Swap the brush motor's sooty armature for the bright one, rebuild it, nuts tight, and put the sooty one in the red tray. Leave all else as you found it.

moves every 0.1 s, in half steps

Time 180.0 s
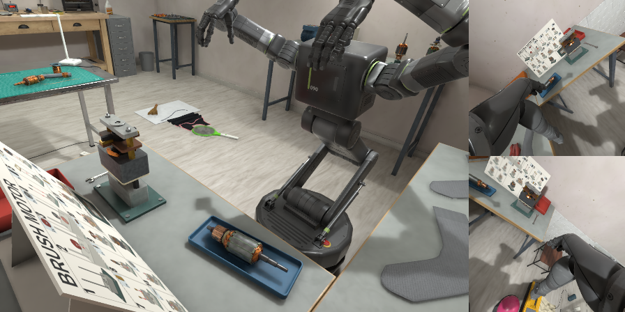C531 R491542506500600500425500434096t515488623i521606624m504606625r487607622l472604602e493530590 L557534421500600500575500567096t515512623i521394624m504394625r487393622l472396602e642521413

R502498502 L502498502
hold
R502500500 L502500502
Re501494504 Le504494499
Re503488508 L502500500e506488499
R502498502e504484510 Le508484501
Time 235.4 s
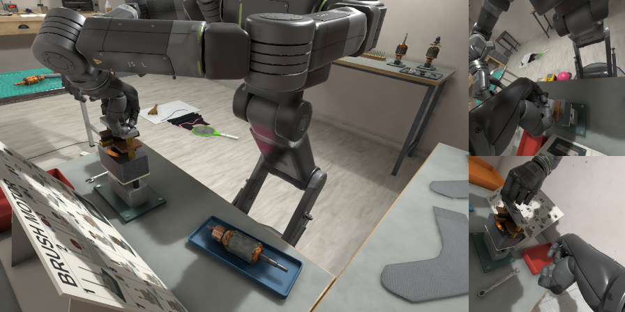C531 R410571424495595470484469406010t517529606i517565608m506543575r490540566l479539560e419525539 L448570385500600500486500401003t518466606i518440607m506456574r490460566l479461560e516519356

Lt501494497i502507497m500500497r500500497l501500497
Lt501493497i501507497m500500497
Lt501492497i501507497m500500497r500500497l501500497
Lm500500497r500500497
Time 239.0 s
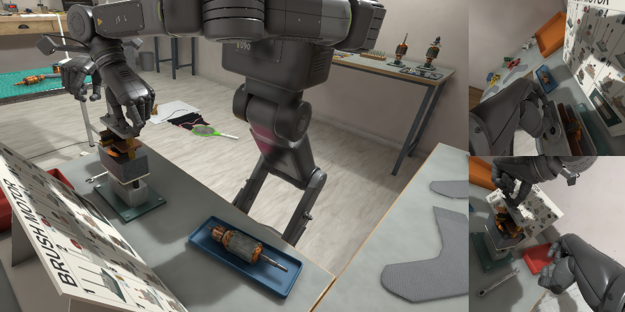C531 R410571424495595469484469406010t517529606i517565608m506543575r490540566l479539560e419525539 L449570385500600499422500563000t517464605i520445607m506455563r490457556l478458550e500508374

Lt502493497
Lt501497498i500503498
L502496498t499500500i499500500
L502494498t500501500i500499500
Lt500501500i500498500
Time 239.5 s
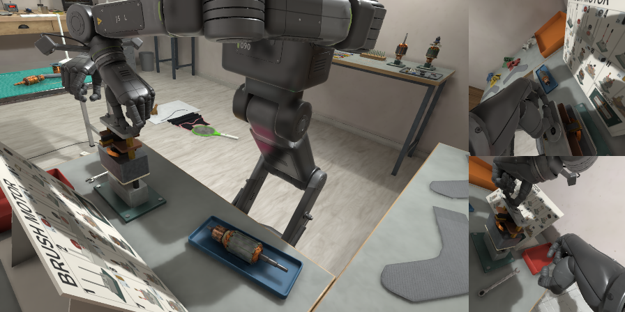C531 R410571424495595469484469406010t517529606i517565608m506543575r490540566l479539560e419525539 L449570384500600500422500563001t517465606i520444608m506455563r490457556l478458550e500508374

L504498499500530500500t501502500i500498500
L506498499500570500500t500504501i499496500e518496473
L504498497500602500500t500505501e533498454
L504496497500612500500t500502500i500497500m500501502r500501501l500501501e541480451
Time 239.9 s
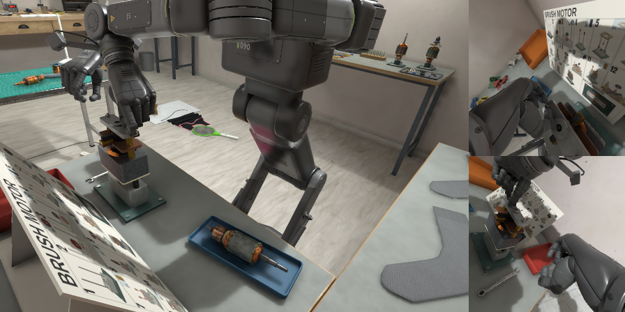C531 R410571424495595469484469406010t517529606i517565608m506543575r490540566l479539560e419525539 L449570384500600500452500588007t517469606i519440607m506455563r490457556l478458550e504507369

L501496496500612500500i499498500m500501506r500501502l501503503
L502498498500612500500i499498500m500502507r500502506l500501504
L502500498500610500500m500501507r500501504l501502504
L502498498500612500500m500500506r500503504l501501505
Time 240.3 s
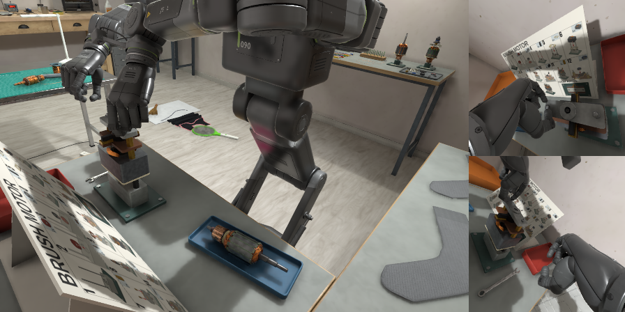C531 R410571424495595469484469406010t517529606i517565608m506543575r490540566l479539560e419525539 L449570383500600500525500597007t517469606i518438608m506457570r490459561l478460554e514502359

L502498498500612500500r500502503
L500496500500612500500r500501503l500500503
L500498500502612500500m500500501e581500451
L498498500502612500500r500500502l500500501
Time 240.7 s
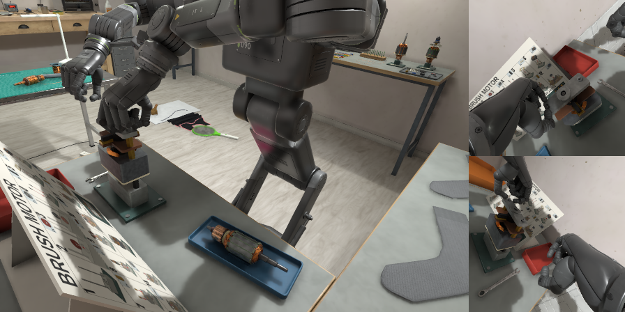C531 R410571424495595469484469406010t517529606i517565608m506543575r490540566l479539560e419525539 L448570384501600500585500553007t517469606i518437608m506457574r490461564l478461558e530501348

L498498498502604502500r500499502l501500501e562498470
L500498498502592502500t500500501
L500498500502584502500
L498498500502578502500
